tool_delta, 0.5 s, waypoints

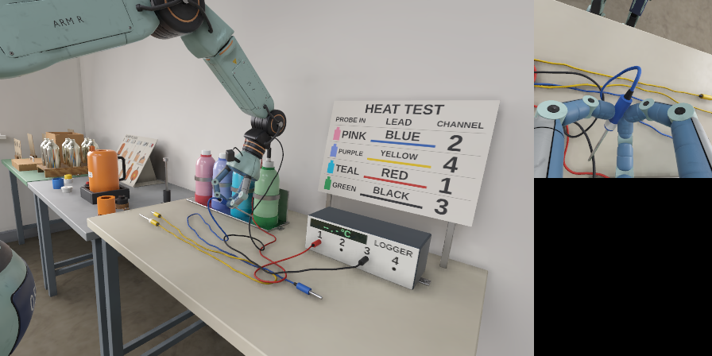R -98 224 704, -41 88 -25, -54 -1 84, 6, tips 0 -18 132, 8 5 133, -2 4 133. Base. Camera 345, 1 20 98, 100 -6 0

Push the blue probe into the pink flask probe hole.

R528554448545484455498t500514492i483490484m517487483 B500500500
